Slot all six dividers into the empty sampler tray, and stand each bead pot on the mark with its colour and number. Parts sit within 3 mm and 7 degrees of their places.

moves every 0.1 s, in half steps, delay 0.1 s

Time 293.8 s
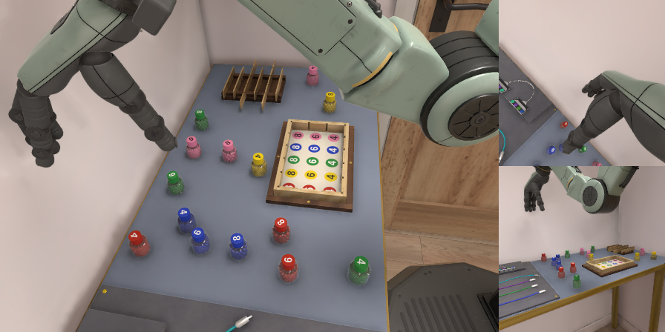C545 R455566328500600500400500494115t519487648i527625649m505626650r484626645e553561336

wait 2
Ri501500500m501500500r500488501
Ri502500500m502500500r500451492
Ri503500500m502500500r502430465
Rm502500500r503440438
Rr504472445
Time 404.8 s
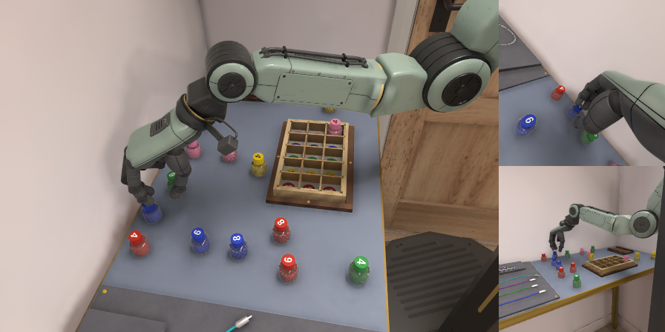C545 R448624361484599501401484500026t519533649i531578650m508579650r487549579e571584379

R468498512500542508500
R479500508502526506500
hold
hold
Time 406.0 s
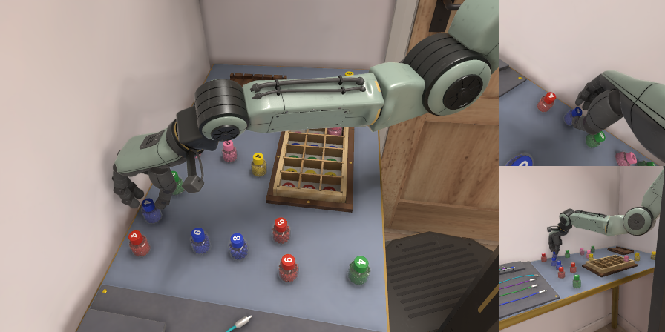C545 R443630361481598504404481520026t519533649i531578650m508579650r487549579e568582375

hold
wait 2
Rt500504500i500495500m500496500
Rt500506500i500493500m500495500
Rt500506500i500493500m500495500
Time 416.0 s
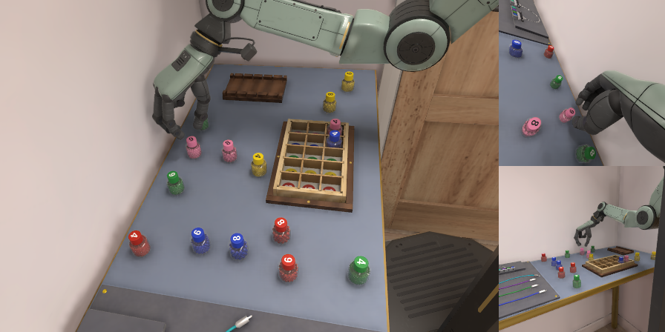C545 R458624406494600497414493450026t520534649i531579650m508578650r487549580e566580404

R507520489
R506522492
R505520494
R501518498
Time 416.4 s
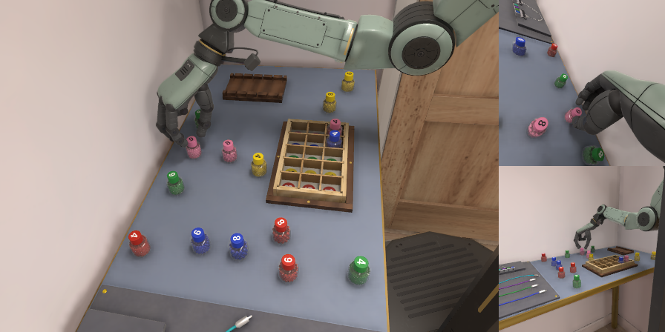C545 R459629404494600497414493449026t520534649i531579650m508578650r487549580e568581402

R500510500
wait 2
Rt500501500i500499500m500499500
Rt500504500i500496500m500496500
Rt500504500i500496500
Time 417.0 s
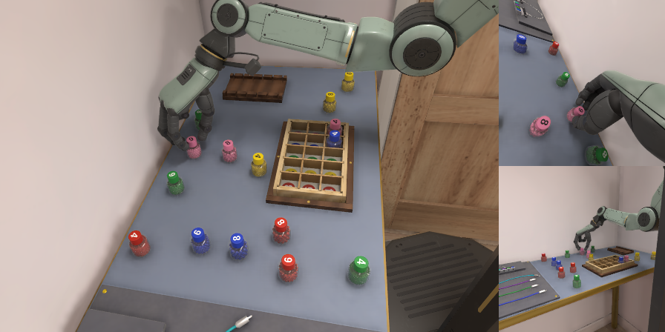C545 R459630404494600497414493449025t520534649i531578650m508578650r487549580e568581402

Rt500504500i500496500m500496500
Rt500504500i500495500m500496500
Rt500504500m500496500
Rt500499500i500498500m500495500
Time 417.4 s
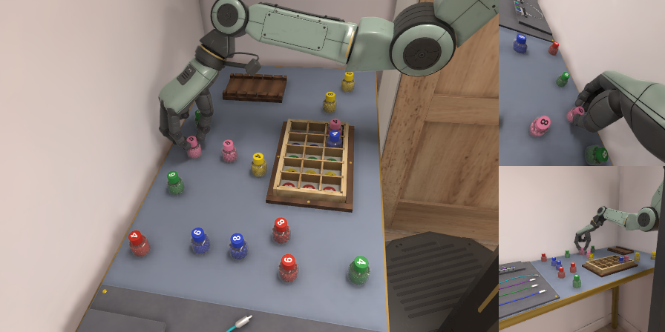C545 R459630404494600497414493449015t520539649i531573650m508573650r487549580e568581402

Rt500503499m500499499
Rt500508497i499497498m500498498r500500497
Rt500510498i499497499r500500496
Rt500508498
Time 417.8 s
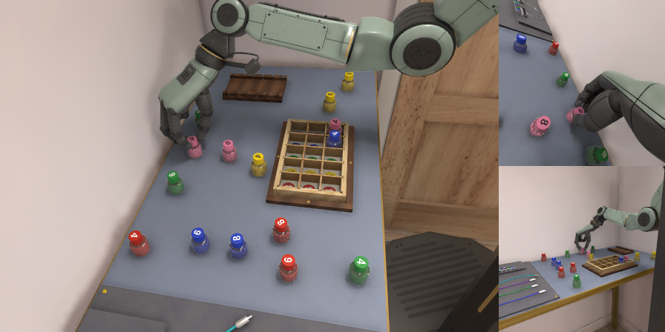C545 R459630404494600497414493449014t520540648i531573650m508572649r487549577e568581402

R500500500m500497499r500500497
R500496500i499496499r500500497
R500478500t501507498m500496499r500500497
R502454499r500500497
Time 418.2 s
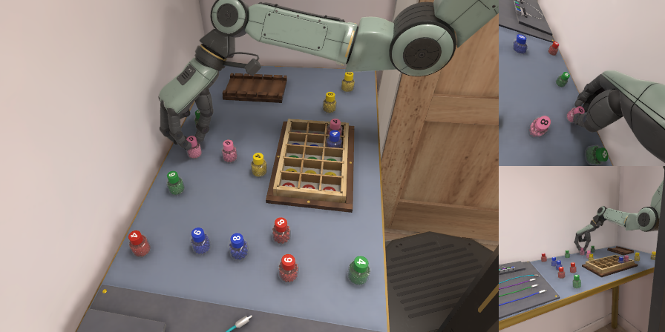C545 R459628404494600497414493450013t520540648i530573650m508573649r487549573e568581402

R513434502i500495499r500501497
R530428504t500508498r500501497
R560446507t500509497i499495498m500496498r500501497
R586470510t501510497i499495498m500495498r500501497
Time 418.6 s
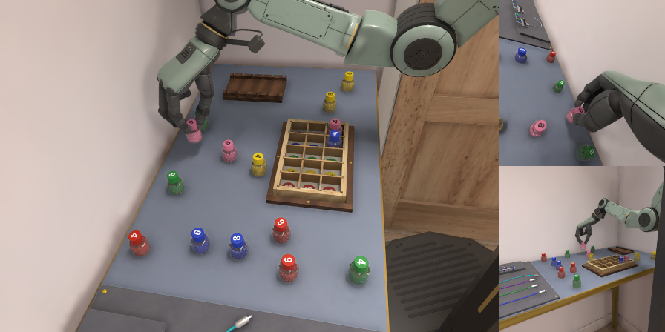C545 R466614405493600497414493450013t520540648i531572650m508572650r487550570e572584402

R600488512
R604496513r500502499
R603502511
R603502511
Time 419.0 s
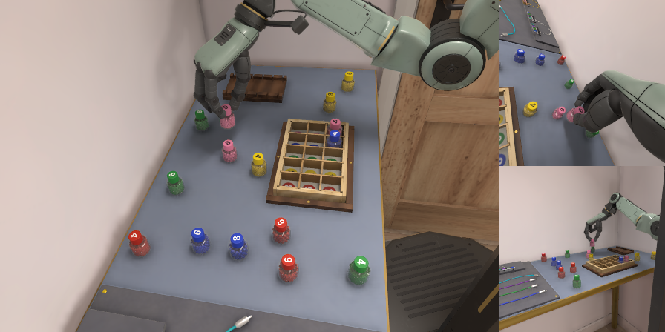C545 R488612408493600497414492450013t520540648i531572650m508572649r487552568e589592400

R604502513
R604502513
R603504511
R601506512
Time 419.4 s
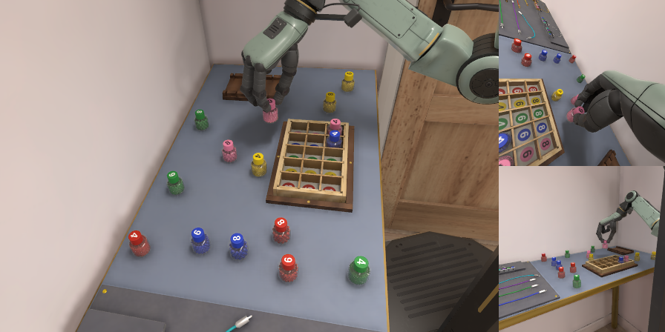C545 R508612410493600497414492450013t520540648i531572650m508572649r487552568e606596396

R591514511
R574526510
R547536505
R520538503
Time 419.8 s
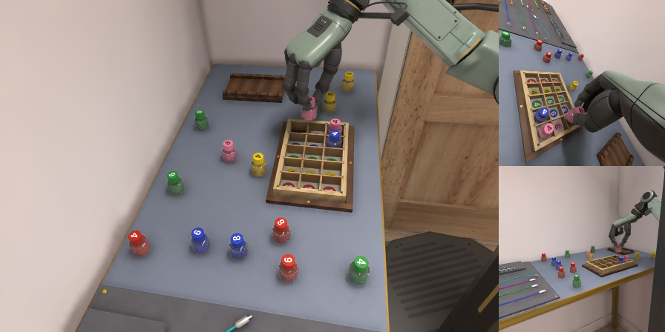C545 R526616413493600497414492450013t520540648i531572650m508572649r487552568e619598389

R504524501
R502510499499500498500
hold
hold
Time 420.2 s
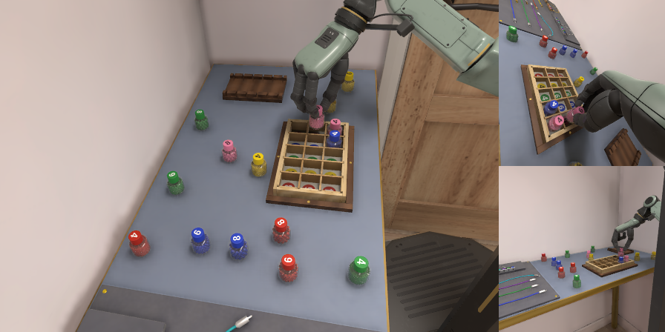C545 R528621413494600497414493450013t520540648i531572650m508572649r487552568e620598389

hold
hold
hold
R500502500
R500506500498500501500
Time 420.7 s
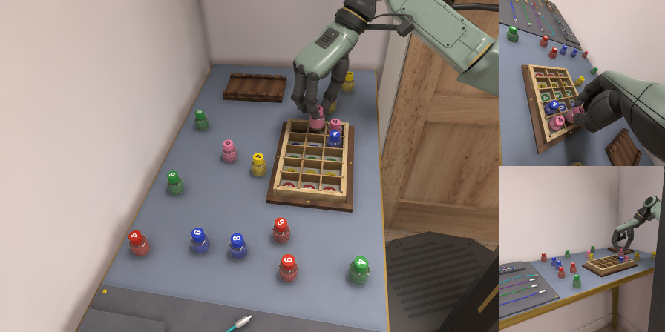C545 R528621413494600496414493450013t520540648i531572650m508572649r487552568e620598389

R500512500
R500516500
R502520499
R500522500501500502500
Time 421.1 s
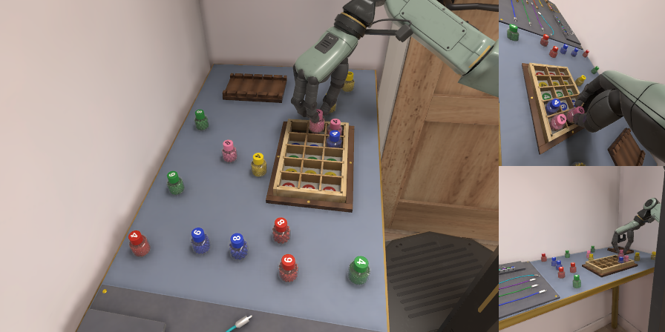C545 R528625412494600496414493450013t520540648i531572650m508572649r487552568e621598388

R500520500
R500516500
R501510502
R500506500
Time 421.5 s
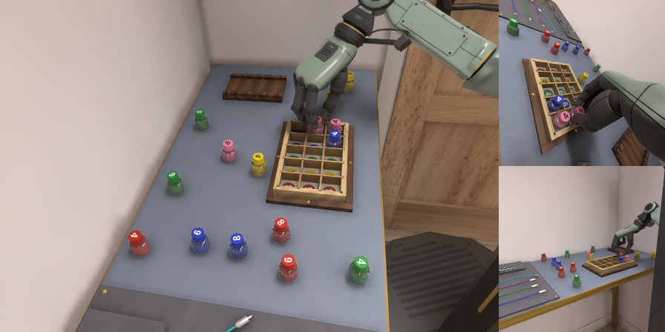C545 R528628413493600496414492450013t520540648i531572650m508572649r487552568e622598387

hold
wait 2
Rt500505499i500497499m500498499
R500502500t499500500i500499500m500499500
Rt500499500i500501500m500501500
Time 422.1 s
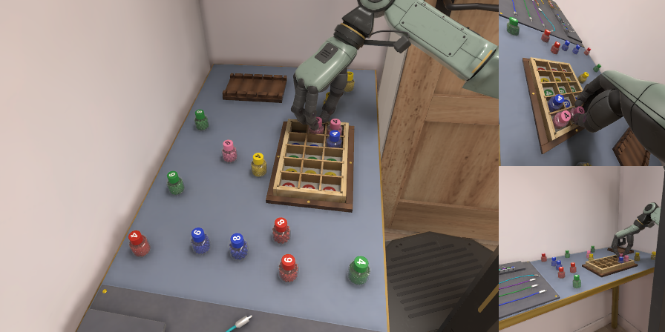C545 R528629413493600496414492450013t520540648i531572650m508572649r487552568e623598387

hold
Rt500499500i500502500m500501500
Rm500502500
Rt500496500i500504500m500504500
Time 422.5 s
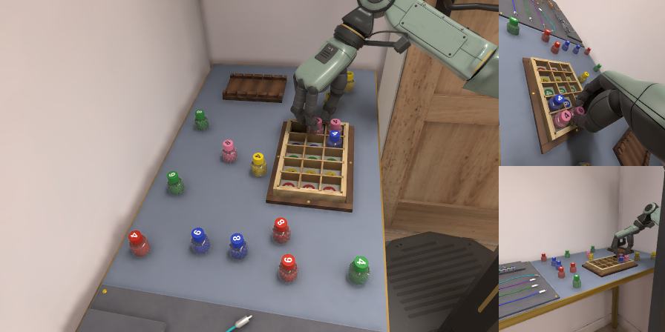C545 R528629413493600496414492450017t520538649i531574650m508574650r487552568e623598387

Rm500504500
Rr500499503
Rr500498506
R501486498m500501500r500499506
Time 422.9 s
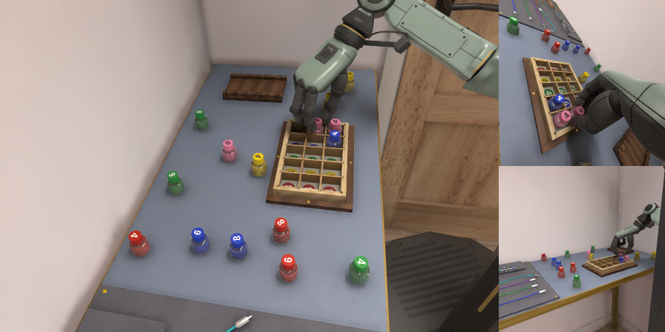C545 R528629413493600496414492450024t520535649i531578650m508578650r487551569e623598387

R502464493r500499506
R502456472t500499500r500499506
R503466439r500498505
R505482411
